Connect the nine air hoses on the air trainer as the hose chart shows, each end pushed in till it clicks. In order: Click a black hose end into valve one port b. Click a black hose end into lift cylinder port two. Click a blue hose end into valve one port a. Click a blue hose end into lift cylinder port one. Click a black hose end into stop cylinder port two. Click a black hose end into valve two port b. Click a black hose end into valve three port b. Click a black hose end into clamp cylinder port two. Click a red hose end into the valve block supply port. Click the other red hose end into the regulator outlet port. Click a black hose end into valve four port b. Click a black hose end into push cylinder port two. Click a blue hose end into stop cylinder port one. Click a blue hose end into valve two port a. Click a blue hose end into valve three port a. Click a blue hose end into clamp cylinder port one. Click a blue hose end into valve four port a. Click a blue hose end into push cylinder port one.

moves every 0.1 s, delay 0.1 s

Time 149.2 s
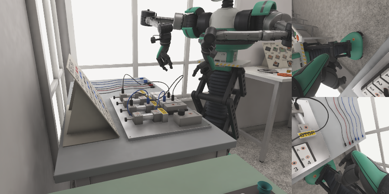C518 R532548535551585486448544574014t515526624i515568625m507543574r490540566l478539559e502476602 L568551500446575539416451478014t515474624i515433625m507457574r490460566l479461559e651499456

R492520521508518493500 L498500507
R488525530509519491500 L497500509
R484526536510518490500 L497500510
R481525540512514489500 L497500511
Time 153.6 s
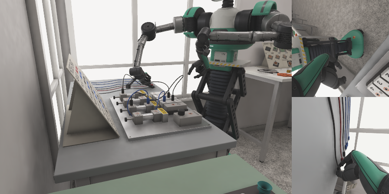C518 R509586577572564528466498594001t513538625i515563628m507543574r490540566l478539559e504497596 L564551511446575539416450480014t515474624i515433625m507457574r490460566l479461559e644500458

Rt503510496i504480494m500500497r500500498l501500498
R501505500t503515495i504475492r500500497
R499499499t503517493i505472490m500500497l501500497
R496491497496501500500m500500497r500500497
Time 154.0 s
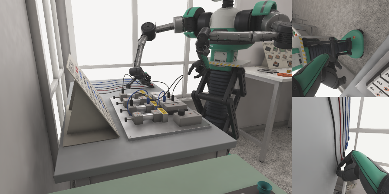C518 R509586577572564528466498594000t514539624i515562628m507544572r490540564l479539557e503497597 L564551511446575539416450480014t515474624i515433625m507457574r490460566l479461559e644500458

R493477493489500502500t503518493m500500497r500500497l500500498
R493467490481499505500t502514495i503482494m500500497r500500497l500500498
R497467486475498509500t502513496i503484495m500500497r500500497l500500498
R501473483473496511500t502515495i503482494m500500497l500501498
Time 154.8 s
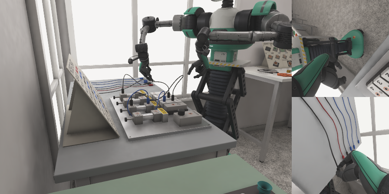C518 R507569563552585490451539578000t514536625i515559627m507544564r491541557l479541552e506484625 L564551511446575539416450480014t515474624i515433625m507457574r490460566l479461559e644500458

R512485467478487518500l500501499e505497513
R513486465479486518500i504478492r499501499e502497505
R514487463481485518500e499498499
R514487462481483518500 L500500500
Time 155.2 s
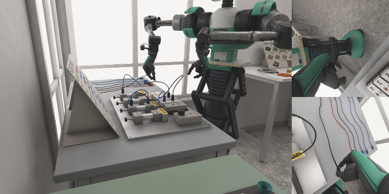C518 R511563548533590471428543554001t514536625i517559627m507545563r490542556l478542551e507483628 L564551511446575539416450480014t515474624i515433625m507457574r490460566l479461559e644500458

R514488461482482518500r500502499
R514490460483481518500
R514491459483480517500
R514493458484479516500t504520493
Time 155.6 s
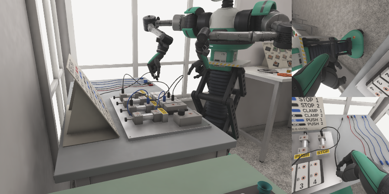C518 R517558531519588456408531522000t514537625i518559627m507545563r490543556l478542551e505483622 L564551511446575539416450480014t515474624i515433625m507457574r490460566l479461559e644500458

R514495458485478516500
R513498458485477515500
R512504459486477514500
R510511462487479512500t505520493
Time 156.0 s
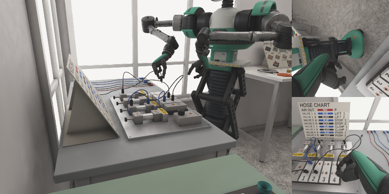C518 R522556513517581443402511485000t514537625i518559627m507545563r490543556l478542551e503487613 L564551511446575539416450480014t515474624i515433625m507457574r490460566l479461559e644500458

R508517472492486507500
R504520484496494503500e500517486
R501518493e501516493
R500514498e502514497
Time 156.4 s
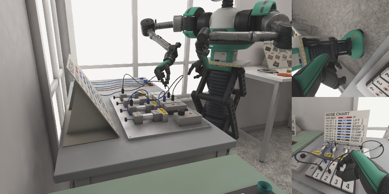C518 R525562502521576439405500468000t515537625i518559627m507545563r490543556l478542551e503493607 L564551511446575539416450480014t515474624i515433625m507457574r490460566l479461559e644501458

R500508499t504516495i500483495e501508499
Rt504511497i500487496
hold
Rt501512496r500500501
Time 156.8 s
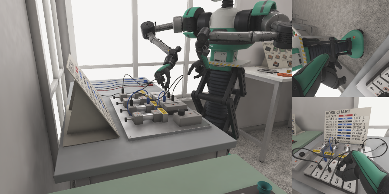C518 R525565502520576439405500468001t517536625i515559627m507545563r490543556l478542551e503495607 L564551511446575539416450480014t515474624i515433625m507457574r490460566l479461559e644500458

Rm500500501
hold
hold
hold
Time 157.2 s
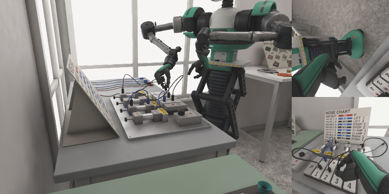C518 R525565502520576439405500469001t517536625i516560627m507545564r490543556l478542551e503495607 L564551511446575539416450480014t515474624i515433625m507457574r490460566l479461559e644500458

R499501501502500503500
R499502502503500506500
R499503502502500505500
R500504501t499513496l500500501
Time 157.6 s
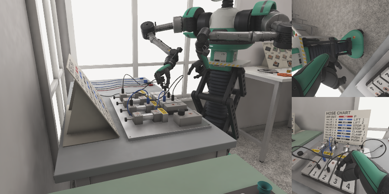C518 R525566502516579441405495468001t517536625i516560627m507545564r490543556l478542551e503495605 L564551511446575539416450480014t515474624i515433625m507457574r490460566l479461559e644500458

R500504500
hold
hold
hold
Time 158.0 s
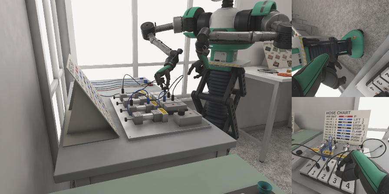C518 R525567502516579441405495469001t516536625i516560627m507545564r490543557l478542552e503496605 L564551511446575539416450480014t515474624i515433625m507457574r490460566l479461559e644500458

hold
hold
hold
hold
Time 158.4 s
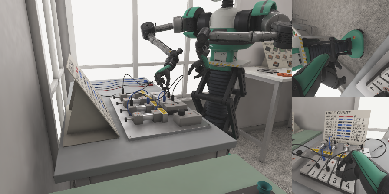C518 R525567502516579441405495469001t516536625i516560627m507545564r490543557l478542552e503496605 L564551511446575539416450480014t515474624i515433625m507457574r490460566l479461559e644500458

hold
R501500500
R501501500
R501503500
R500503500
R500502500
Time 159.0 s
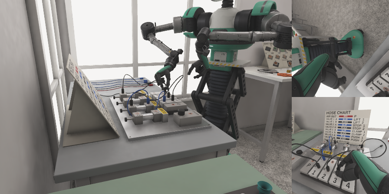C518 R525568502516579441405495469001t516536625i516560627m507545564r490543557l478542552e503497605 L564551511446575539416450480014t515474624i515433625m507457574r490460566l479461559e644500458

R500502500
hold
hold
R500501500
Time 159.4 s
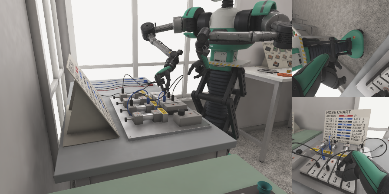C518 R525569502516579441405495469001t516536625i516560627m507545564r490543557l478542552e503497604 L564551511446575539416450480014t515474624i515433625m507457574r490460566l479461559e644500458

hold
Rt500514495i502486496l501500500
Rt500516494i502484495
Rt500517494i502482495m500500499r500500499
